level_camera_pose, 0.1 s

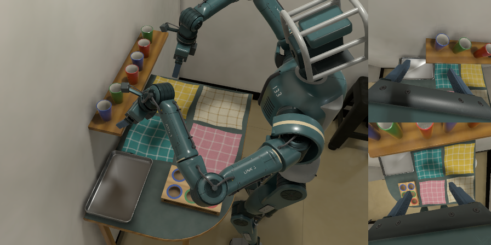R -6 838 945, -21 98 2, 17 1 99, 93. L -169 852 713, -57 78 27, 43 0 90, 94. Base. Camera 2064, 2 78 62, 100 -2 0
R498710486479598502517501599093 L458713428443578527543500590094 B500500500

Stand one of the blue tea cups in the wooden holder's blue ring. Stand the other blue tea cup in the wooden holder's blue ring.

R492712494469595502513502599089 L454714432443577528543500590090
